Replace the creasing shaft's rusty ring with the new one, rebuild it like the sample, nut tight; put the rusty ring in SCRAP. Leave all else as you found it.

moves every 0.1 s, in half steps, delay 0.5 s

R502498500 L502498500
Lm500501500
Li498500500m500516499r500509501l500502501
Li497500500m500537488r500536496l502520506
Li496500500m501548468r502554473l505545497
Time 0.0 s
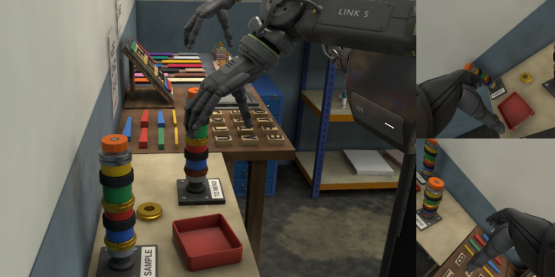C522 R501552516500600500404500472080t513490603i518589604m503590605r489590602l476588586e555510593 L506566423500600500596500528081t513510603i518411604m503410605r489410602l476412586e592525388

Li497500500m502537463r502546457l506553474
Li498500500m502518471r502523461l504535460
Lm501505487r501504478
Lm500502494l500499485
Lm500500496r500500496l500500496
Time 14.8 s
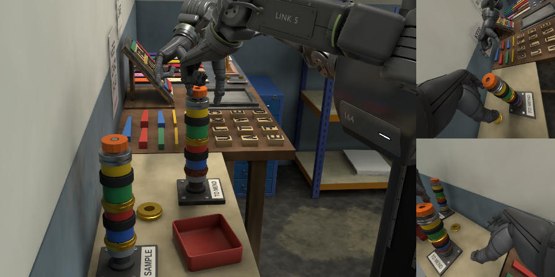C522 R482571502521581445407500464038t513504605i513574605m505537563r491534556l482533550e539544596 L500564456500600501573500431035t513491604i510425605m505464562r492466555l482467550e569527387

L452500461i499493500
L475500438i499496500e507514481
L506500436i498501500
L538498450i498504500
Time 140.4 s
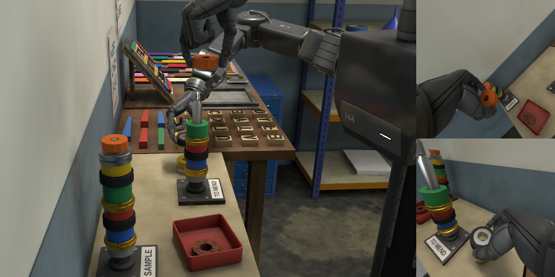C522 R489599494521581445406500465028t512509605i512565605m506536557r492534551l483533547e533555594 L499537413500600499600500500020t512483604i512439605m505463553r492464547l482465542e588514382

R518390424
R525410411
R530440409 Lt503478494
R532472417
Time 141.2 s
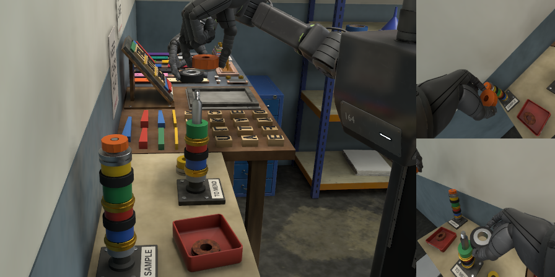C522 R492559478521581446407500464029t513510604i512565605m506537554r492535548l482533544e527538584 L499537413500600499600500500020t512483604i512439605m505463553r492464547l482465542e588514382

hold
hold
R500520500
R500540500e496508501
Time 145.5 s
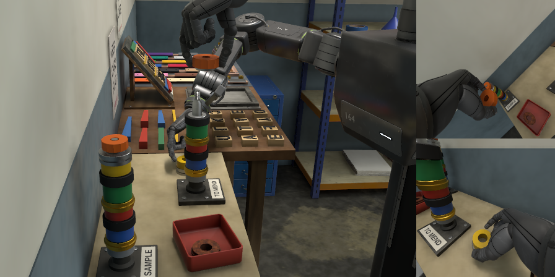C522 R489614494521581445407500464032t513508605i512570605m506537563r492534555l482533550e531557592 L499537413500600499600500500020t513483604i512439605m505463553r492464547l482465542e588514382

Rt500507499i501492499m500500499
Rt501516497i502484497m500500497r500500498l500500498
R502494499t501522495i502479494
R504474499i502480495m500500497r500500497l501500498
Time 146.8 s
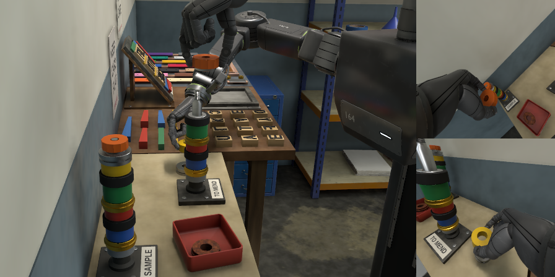C522 R489602492521581445407500464023t513514604i513563605m506537557r492534551l482533546e532555593 L499537413500600499600500500020t513483604i512439605m505463553r492464547l482465542e588514382

R508378463m500501499r500501499l500501499
R510384459
R518406447e479442451
R525434434
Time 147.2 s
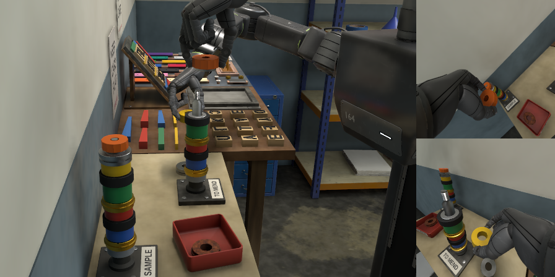C522 R490582486521581445407500464023t513514604i513563605m506537554r492534549l482534544e530549590 L499537413500600499600500500020t513483604i512439605m505463553r492464547l482465542e588514382

R526466432r499501499
R524488440
R516500461
hold
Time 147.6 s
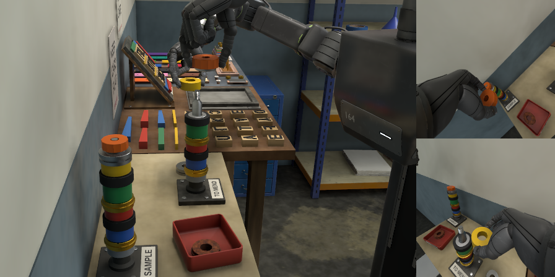C522 R491562480521581445407500464024t513514604i513563605m506538553r492534548l482535543e527541585 L499537413500600499600500500020t513483604i512439605m505463553r492464547l482465542e588514382

hold
R504498501
hold
hold
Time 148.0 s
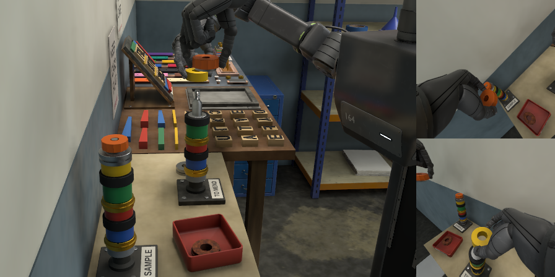C522 R495557469521581446407500464024t513514604i513563605m506538553r491535547l482535543e523533576 L499537413500600500600500500020t513483604i512439605m505463553r492464547l482465542e588514382

R502516500
R500532502
R500550502
R500558502
R502560500e493516502
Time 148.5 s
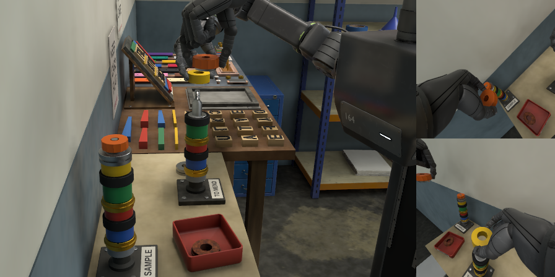C522 R495557468521581445407500464024t513514604i513563605m506538553r491535547l482535543e522532574 L499537413500600499600500500020t513483604i512439605m505463553r492464547l482465542e588514382

R504558501
R504548501t503523495r500501500
R504538501
R503522503
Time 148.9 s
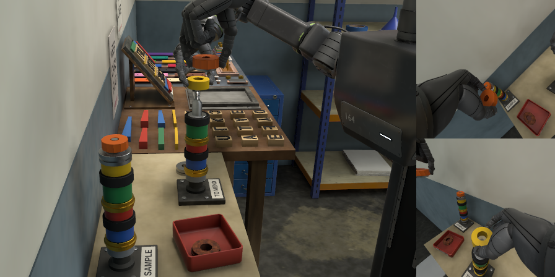C522 R495561468521581445407500464024t513514604i513563605m506538553r491535547l482535543e521534575 L499537413500600500600500500020t513483604i512439605m505463553r492464547l482465542e588514382

hold
hold
hold
R502500500t501517497i501483497
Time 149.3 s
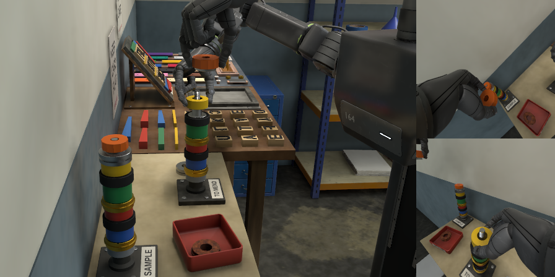C522 R495571468521581445407500464023t513514604i513563605m506538553r491535547l482535543e520537575 L499537413500600500600500500020t513483604i512439605m505463553r492464547l482465542e588514382

Rt500506499i500494499
R500490506t500499500i500501500
R498482516t500499500
R489482536t500498500i501501500
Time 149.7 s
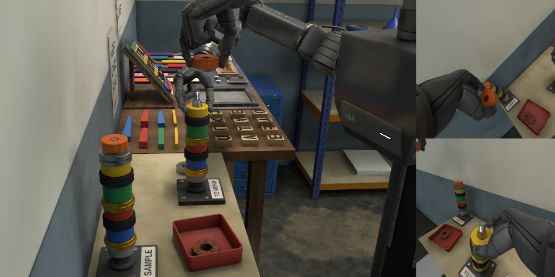C522 R495574468521581445407500464023t514514605i513563605m506538553r491536547l482535543e520538576 L499537413500600500600500500020t513483604i512439605m505463553r492464547l482465542e588514382

R481496559t500498500i501501500
R479526567t499494500i500505500m500500501r500499501l500500501
R484560562t499491500i500509500m500499505r500499504l501498502
R488590553i499508500m500500505r500499503l500498504
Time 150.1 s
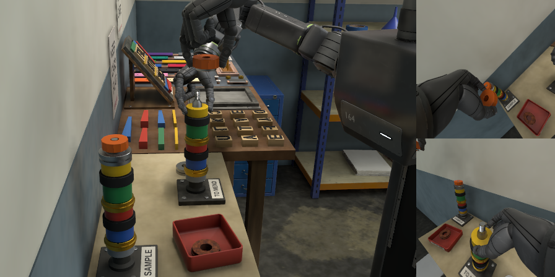C522 R495574468521581445407500464025t514514605i513565606m506538553r491536547l482535543e520538576 L499537413500600500600500500020t513483604i512439605m505463553r492464547l482465542e588514382

R492606547t499496500m500500505r500498503l500499503
R494614546m500500505r500499504l500500502e520544528
R496616547r500499504l500500501
R498614547l500500501
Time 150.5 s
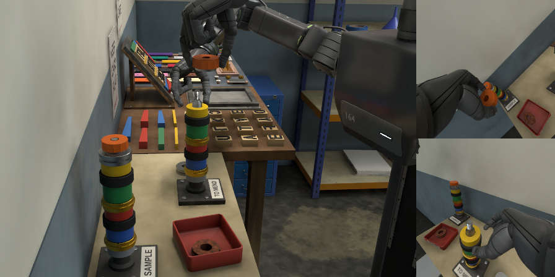C522 R492573476521581445407500464029t514511605i514567606m506538553r491536547l482535543e524542582 L499537413500600500600500500020t513483604i512439605m505463553r492464547l482465542e588514382

R497610545r500500502l500500501
R496594538m500500501l501500501
R499572529l501500501
R502542517l500500501
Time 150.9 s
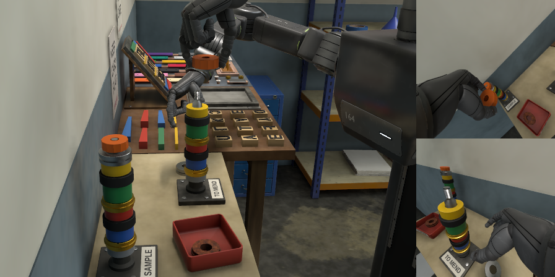C522 R490590484521581445407500464039t513504605i513575606m506537559r492534552l482533547e528550588 L499537413500600500600500500020t513483604i512439605m505463553r492464547l482465542e588514382

Rl500500501
R501504502l500500502
hold
hold
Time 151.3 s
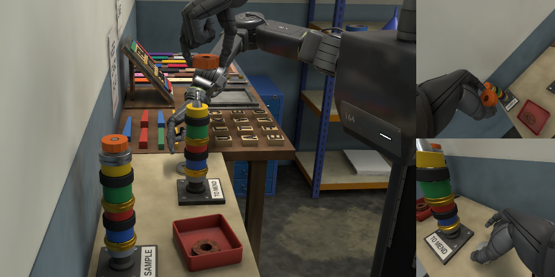C522 R489608492521581445407500464039t513504605i513575606m506537562r492534555l482533548e531557592 L499537413500600499600500500020t513483604i512439605m505463553r492464547l482465542e588514382

hold
R502516499t500504500i500496500
R502530499
R504536499
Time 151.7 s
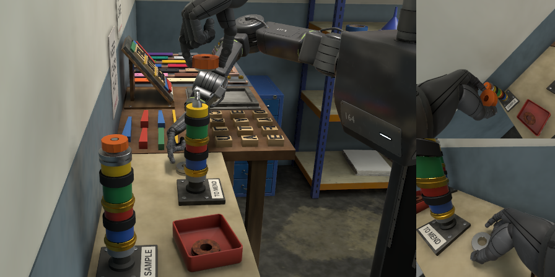C522 R489614494521581445407500464039t513504605i513575606m506537562r492534555l482533549e532559593 L499537413500600499600500500020t513483604i512439605m505463553r492464547l482465542e588514382

R504528499t500503500i500496500
Rt500503500i500496500
Ri500496500
Rt500503500i500495500
Rt500504500i500495500
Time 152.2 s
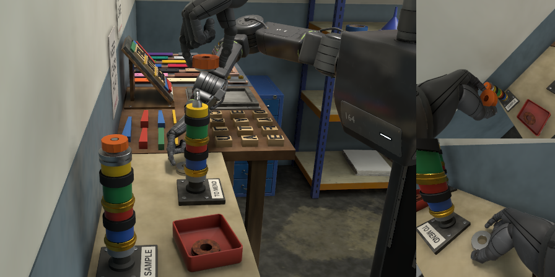C522 R489616494521581445407500464035t513506605i513572606m506537562r492534555l482533550e531559592 L499537413500600499600500500020t513483604i512439605m505463553r492464547l482465542e588514382

Ri500499500
Rt500507499i501493499m500500499l500500499
Rt501515498i502485497m500500497r500500498l500500498
R500494500t501521496i502478495l501500498
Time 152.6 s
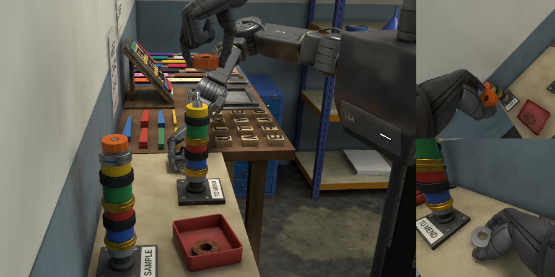C522 R489620494521581445407500464030t513509605i513568606m506537562r492534555l482533550e530560592 L499537413500600499600500500020t513483604i512439605m505463553r492464547l482465542e588514382

R502472500m500500497r500500497l501500498
R502444499t501522496i502478495m500500497l501501498
R502410499t502522496r500500498e514472510
R502384499m500500497r500500498l500500498e516466510
R502370500
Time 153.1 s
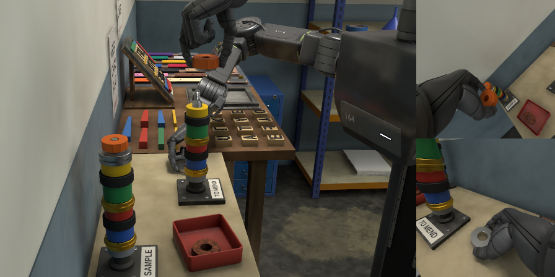C522 R489620494521581445407500464027t513511605i513565605m506537561r492534554l482533549e530560592 L499537413500600499600500500020t513483604i512439605m505463553r492464547l482465542e588514382

R504364499m500500497r500500498l500500498
R503364495
R505364489t503523495m500500498r500500498l500501498
R506370475
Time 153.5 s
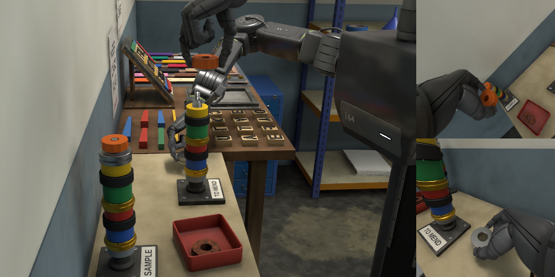C522 R489610494521581445407500464026t512512605i512564605m506537557r492534552l482534547e532558593 L499537413500600499600500500020t513483604i512439605m505463553r492464547l482465542e588514382

R508374461
R511380443m500501499r500501499l500501499e466432454
R514386429
R522406415
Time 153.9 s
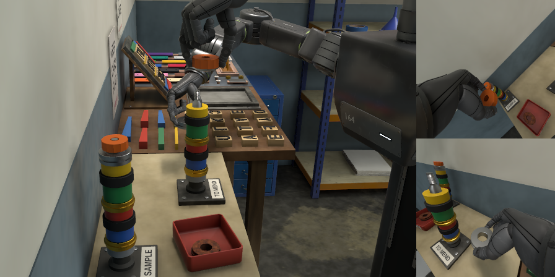C522 R489588494521581445407500464026t512511605i512564605m506537554r492533550l482534545e535553594 L499537413500600499600500500020t513483604i512439605m505463553r492464547l482465542e588514382

R529430404
R531462411t502522496r500501499
R529488427
R520500456
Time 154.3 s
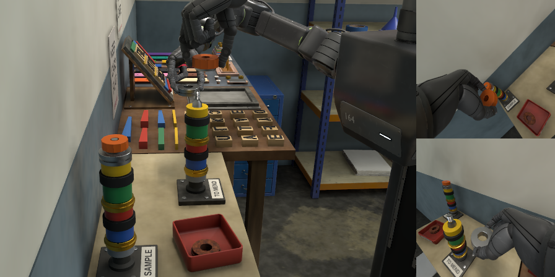C522 R490567487521581445407500464026t513512604i512565605m506538553r492534548l482535543e531546590 L499537413500600499600500500020t513483604i512439605m505463553r492464547l482465542e588514382

hold
hold
hold
R502498500
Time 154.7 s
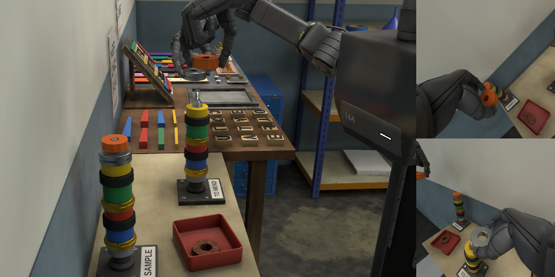C522 R494557472521581446407500464026t513512605i512565605m506538553r492535548l482535543e524534579 L499537413500600499600500500020t513483604i512439605m505463553r492464547l482465542e588514382

hold
R502506499
R500524498
R500542498e495508497
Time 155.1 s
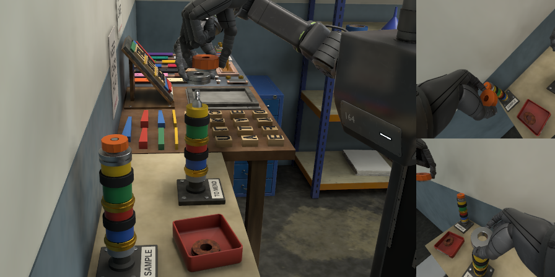C522 R495557468521581445407500464027t513512605i512565605m506538553r492535547l482535543e522532575 L499537413500600499600500500020t513483604i512439605m505463553r492464547l482465542e588514382

R502554500
R502554500
R504546501
R504532501
R502516500
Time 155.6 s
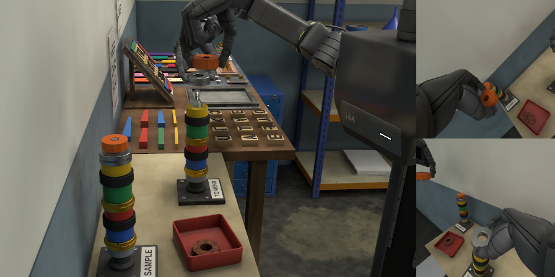C522 R495559468521581445407500464027t513512605i512565605m506538553r492535547l482535543e522532574 L499537413500600500600500500020t513483604i512439605m505463553r492464547l482465542e588514382

hold
hold
hold
hold
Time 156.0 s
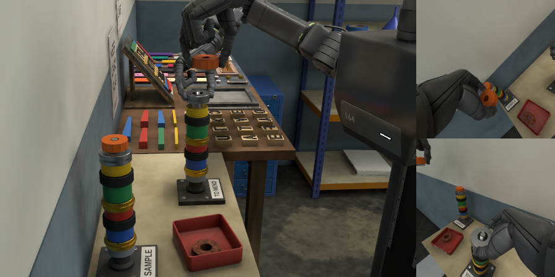C522 R495568467521581445407500464027t513512605i512565605m506538553r492535547l482535543e521535575 L499537413500600500600500500020t513483604i512439605m505463553r492464547l482465542e588514382

R502502500t500511498i501489498 L501506521
R501502502t499500500i500499500 L499514545
R495502519t500499500i500501500 L497524576
R488502540t500499500i500502500 L493530597
R476502568t500498500i500502500 L494536610e464482542
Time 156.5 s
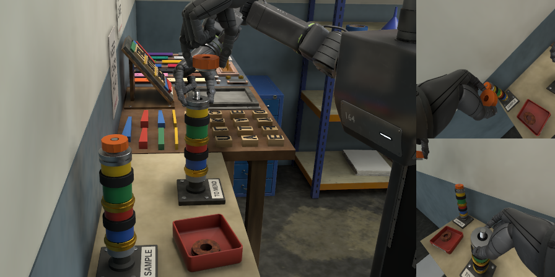C522 R495570467521581445407500464027t513512605i512565605m506538553r492535547l482535543e521536575 L499537413500600500600500500020t513483604i512439605m505463553r492464547l482465542e588514382

R469500589t500498500i500502500 L492538618e460480550
R465500603t500493500i500508500m500499504r500500501l500500502 L494538618e459480555
R465500605m500498506r500499505l500498504 L495538616502500500500e456484559
R463502602m500498506l500499503 L493538614
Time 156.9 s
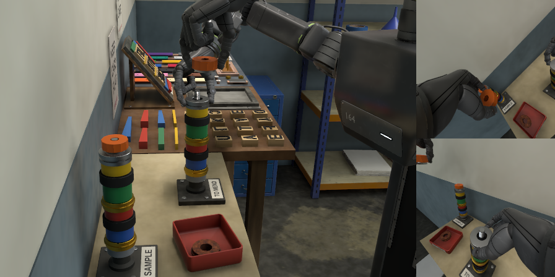C522 R494570469521581445407500464029t513510605i512567605m506538553r492535547l482535543e521536575 L499540421500600499600500500020t513483604i512439605m505463553r492464547l482465542e587513384

R465502596t500499500m500500505l501498504 L494538612
R471502581m500501504l500500502 L495538608
R478500562r500500502 L495538598
R489500536l500500501 L498542574e468500552
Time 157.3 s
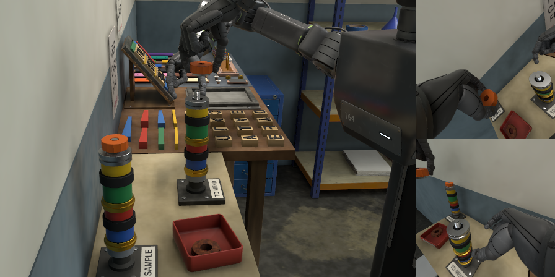C522 R489571483521581445407500464035t513506605i512571606m506537555r492535548l482535544e527542585 L497546441500600499600500500020t513483604i512439605m505463553r492464547l482465542e581510392

Rl501499502 L501542544
Rr500500502 L503530519
Rl500500501 L503514505
hold
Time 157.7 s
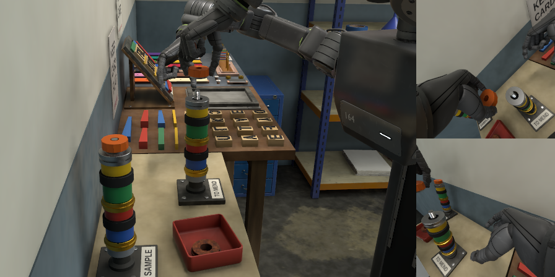C522 R483571499521581445407500464039t513504605i512575605m506537561r492534552l482533548e535549594 L496553460500600500600500500020t513483604i512439605m505463553r492464547l482465542e573508403

hold
hold
hold
hold
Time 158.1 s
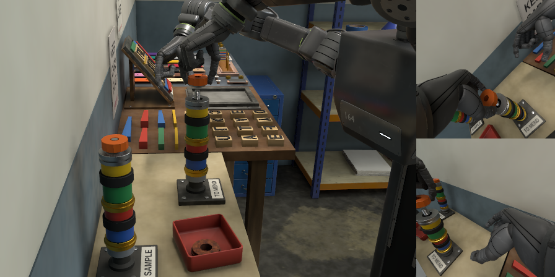C522 R482571502521581445407500464039t513504605i512575605m506537562r492534554l482533550e537551596 L495560467500600500600500500020t513483604i512439605m505463553r492464547l482465542e569508409

R503496497 L503498497
hold
L503498497
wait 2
L504502499
L505506497
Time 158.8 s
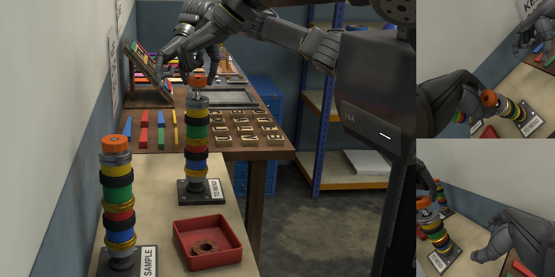C522 R482571502521581445407500464039t513504605i512575605m506537562r492534555l482533550e537551596 L495560467500600500600500500020t513483604i512439605m505463553r492464547l482465542e568508409

L505510497
L505512497
L504514499
L502514499
L502514499
L502512499
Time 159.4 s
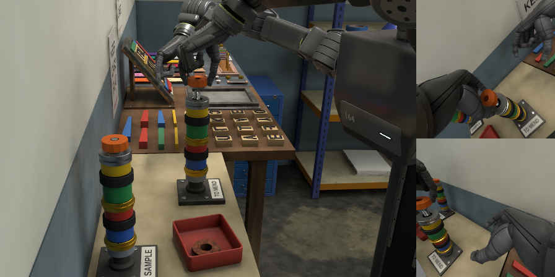C522 R482571502521581445407500464039t513504605i512575605m506537562r492534555l482533550e537551596 L495560467500600500600500500020t513483604i512439605m505463553r492464547l482465542e568508409

L504508499
hold
hold
hold
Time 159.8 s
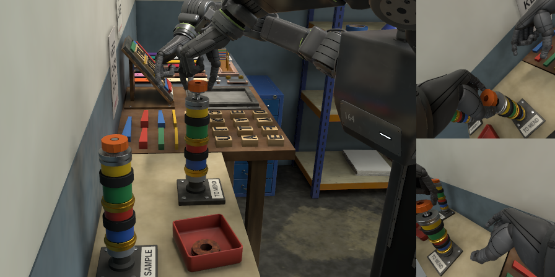C522 R482571502521581445407500464039t513504605i512575605m506537562r492534555l482533550e537551596 L495563467500600500600500500020t513483604i512439605m505463553r492464547l482465542e568509409

L505500497500542500500
L504500499500584500500e487556437
L505500497500618500500
L503500497502630500500
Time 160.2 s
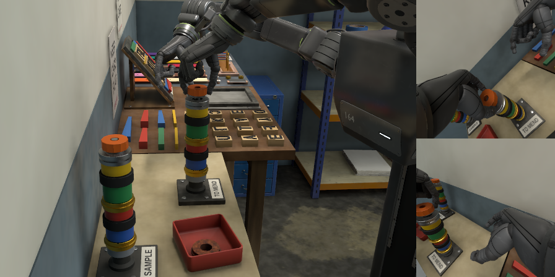C522 R482571502521581445407500464039t513504605i512575605m506537562r492534555l482533550e537551596 L495564467500600500600500500020t513483604i512439605m505463553r492464547l482465542e567510409

L503500497502632500500
L502500499502634500500e447608490
L502500499502634500500
L502500499504628501500e448552551
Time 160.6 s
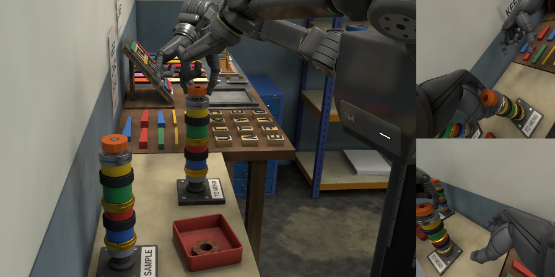C522 R482571502521581445407500464039t513504605i512575605m506537562r492534555l482533550e537551596 L496565467501600499596499473020t513483604i512439605m505463553r492464547l482465542e567513404

L504500499504592501500
hold
L504498499502518500500
L504500499500506500500
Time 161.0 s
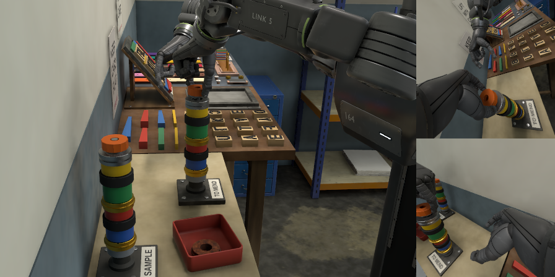C522 R482571502521581445407500464039t513504605i512575605m506537562r492534555l482533550e537551596 L496564467500600499552499414020t513483604i512439605m505463553r492464547l482465542e560530396

hold
hold
hold
L502498499t500489498i502512498
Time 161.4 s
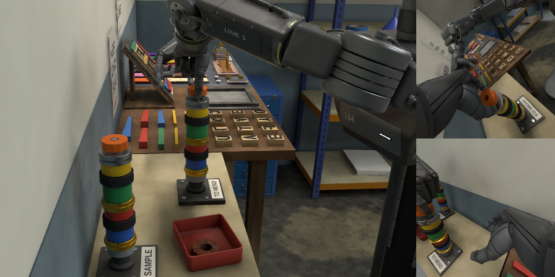C522 R482571502521581445407500464039t513504605i512575605m506537562r492534555l482533550e537551596 L496565467500600501505501400020t514483604i512439605m505463553r492464547l482465542e554537402

Lt501500500i500501500
L502496499t500501500i500499500
L507496498500496500500t500501500i500498500
L525496484500484500500t499501500i500498500e523484467
L545494470500468500500t500502500i500498500
L553494456500456500500t500506500i501493500m500501503r500500501l500501503
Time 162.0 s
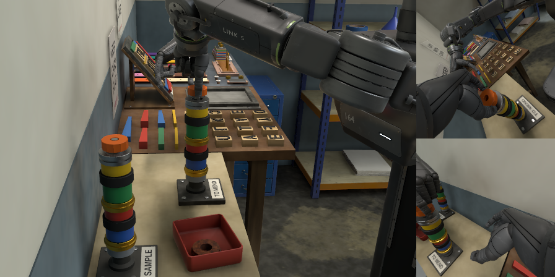C522 R482571502521581445407500464039t513504605i512575605m506537562r492534555l482533550e537551596 L496564467500600500504500400020t514483604i512438606m505463553r492464547l482465542e553537403

L546496450500452500500i502497499m500500505r500502505l500501502
L520498447500450500500t499504500m500500506r500501504l501502505
L495498453500450500500i501505500m500500505l500501502
L471498468502450500500i499508500m500500504r500500502
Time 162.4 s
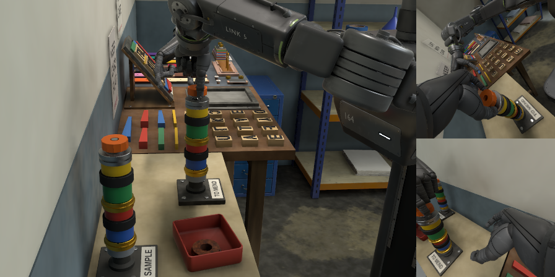C522 R482571502521581445407500464039t513504605i512575605m506537562r492534555l482533550e537551596 L497564466500600500509500400025t513485604i511434606m505463553r492464547l482465542e554536401

L455500482502448500500i495507500m500500503l500500501e508474508
L450502508502448500500m500500502r500500502e499464527
L464502534500448500500i496494500
L489500557498448501500i497492500r500500502l500500501
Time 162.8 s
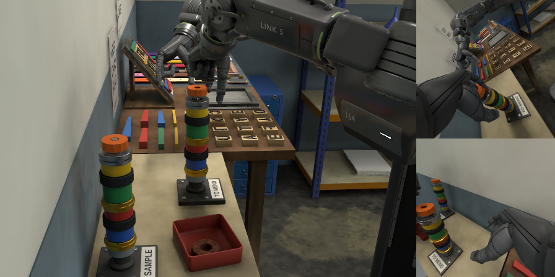C522 R482571502521581445407500464039t513504605i512575605m506537562r492534555l482533550e537551596 L504564459500600500535500406035t513491604i516424605m505463558r492466551l482467546e564532389

L512498565498450501500i498491500l500500501
L536498561500450502500i500492500l500500501
L553498551502450500500i501497500r500501501l501500502
L561498528502450500500l500500501e544424536
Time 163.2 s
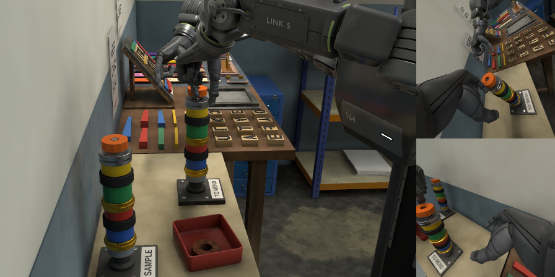C522 R482571501522581445407500464039t513504605i512575605m506537562r492534555l482533550e536551596 L497564456500600501560501420028t513491604i513439605m505463562r492466553l482467547e567528389

L559498505500450500500i502503501l500500501
L546498481500450500500i502506501
L530500464500450500500i501509501
L506500454500450500500i499511500
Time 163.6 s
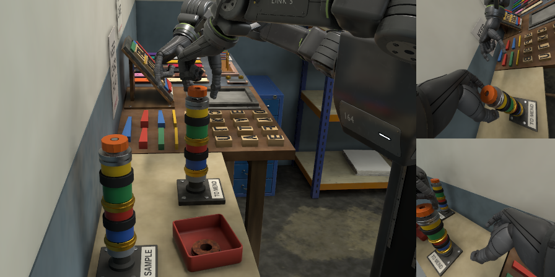C522 R482571502521581445407500464039t513504605i512575605m506537562r492534555l482533550e537551596 L498564466500600500581500441034t513491604i510426605m505463562r492466555l482467548e568519396

L483500452500450500500i497509500
L463500468500448500500
L450502493498450500500i497496500e468496552
L452500525498460500500i497494500e455504561
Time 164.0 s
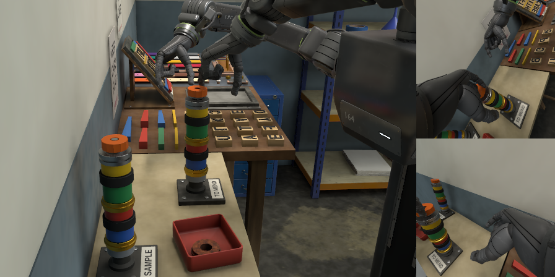C522 R482571503521581445407500464039t513504605i512575605m506537562r492534555l482533550e537551596 L507564468500600500594500466035t513491604i516423605m505463562r492466555l482467550e576506401

L461500548498472500500i498491500e455508563
L483500560i499491500e468502560
L506500564i500496500
L535500550i501500500
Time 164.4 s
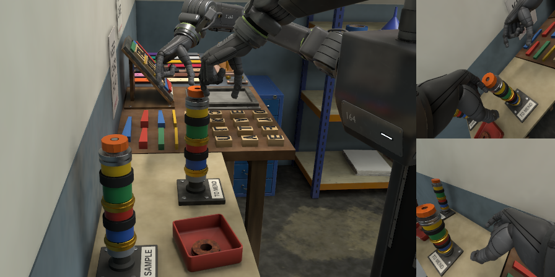C522 R482571501521581445407500464039t513504605i512575605m506537562r492534555l482533550e536551596 L505564461500600501600500495027t512491604i514439605m505463562r492467555l482467550e579502404

L553498528i502505501
L557498494i503508501
L550498465502500500500i501512501
L527500443i499514500e525496459
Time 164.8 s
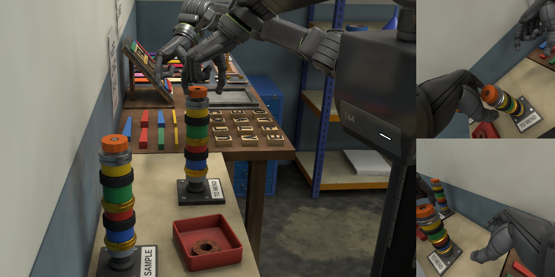C522 R482571502521581445407500464039t513504605i512575605m506537562r492534555l482533550e537551596 L498564468500600500599500511034t512491604i510426605m505463562r492467555l482467550e573502414

L501500430i496513500
L472502441i496503499
L450504469i497497500
L446502509i497496500
